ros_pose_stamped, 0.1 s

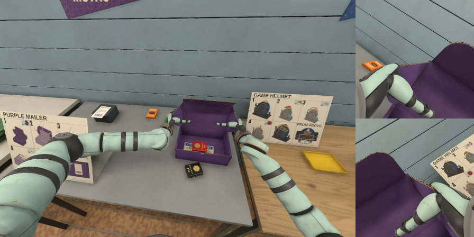R 634 -124 177, 57 80 -18, 82 -58 0, 81, tips 13 -11 103, 18 90 104, 3 89 105. L 632 67 178, 60 -78 -17, -79 -61 0, 81, tips 13 10 103, 18 -89 104, 3 -89 105. Base. Head 9 35. Camera 145 14 599, 73 13 -67, 16 -99 -2
right_pose: {position: {x: 0.6344, y: -0.1236, z: 0.1774}, orientation: {x: -0.681, y: -0.353, z: -0.569, w: 0.295}}
right_gripper: {position: 0.0806}
right_thumb: {thumb_x: 0.0125, thumb_y: -0.0105, thumb_z: 0.1032}
right_index: {index_x: 0.0181, index_y: 0.0896, index_z: 0.1040}
right_middle: {middle_x: 0.0033, middle_y: 0.0892, middle_z: 0.1054}
left_pose: {position: {x: 0.6315, y: 0.0671, z: 0.1780}, orientation: {x: 0.685, y: -0.338, z: 0.578, w: 0.286}}
left_gripper: {position: 0.0806}
left_thumb: {thumb_x: 0.0128, thumb_y: 0.0104, thumb_z: 0.1032}
left_index: {index_x: 0.0179, index_y: -0.0890, index_z: 0.1039}
left_middle: {middle_x: 0.0034, middle_y: -0.0894, middle_z: 0.1048}
base: {forward: 0.0000, left: 0.0000, turn_left: 0.000}
head: {pan: 0.158, tilt: 0.611}

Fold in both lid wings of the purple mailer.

right_pose: {position: {x: 0.6400, y: -0.1154, z: 0.1766}, orientation: {x: -0.709, y: -0.291, z: -0.595, w: 0.243}}
right_thumb: {thumb_x: 0.0126, thumb_y: -0.0108, thumb_z: 0.1034}
right_index: {index_x: 0.0181, index_y: 0.0892, index_z: 0.1042}
right_middle: {middle_x: 0.0034, middle_y: 0.0894, middle_z: 0.1054}
left_pose: {position: {x: 0.6373, y: 0.0581, z: 0.1774}, orientation: {x: 0.712, y: -0.278, z: 0.600, w: 0.235}}
left_thumb: {thumb_x: 0.0125, thumb_y: 0.0109, thumb_z: 0.1029}
